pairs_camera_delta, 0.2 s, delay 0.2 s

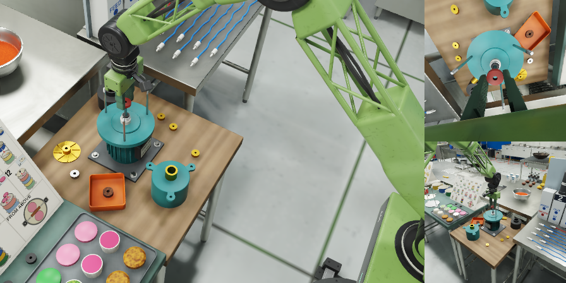R -238 -104 1282, -13 61 78, -45 67 -60, 31. Base. Camera 1190, 12 -61 -78

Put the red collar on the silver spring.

position x=-2 y=+9 z=+12 grip=-30 | base forward=+0 left=+0 turn_left=+0.0
